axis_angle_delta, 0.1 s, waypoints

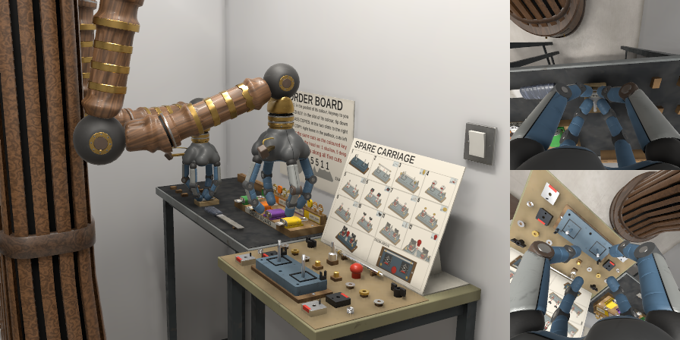R 374 -304 184, 0 0 -100, 10 100 0, 78, tips 0 -49 179, 49 0 179, 0 48 179, -48 0 179. L 462 357 34, 1 -2 -100, -65 76 -2, 18, tips 0 19 178, 20 0 179, 0 -19 179, -19 0 179. Base. Camera -354 -1538 598, 46 86 -23, 88 -47 0

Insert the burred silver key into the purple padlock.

right position: 0.0 0.0 0.0; gripper: 7.8; thumb: 0.0 0.0 0.0; index: 0.0 0.0 0.0; middle: 0.0 0.0 0.0; ring: 0.0 0.0 0.0
left position: 0.0 0.0 0.0; rotation: -0.98 -0.19 0.03 0.1; gripper: 0.8; thumb: 0.0 -0.5 0.0; index: -0.6 0.0 0.0; middle: 0.0 0.7 0.0; ring: 0.6 0.0 0.0
base: 0.0 0.0 0.0
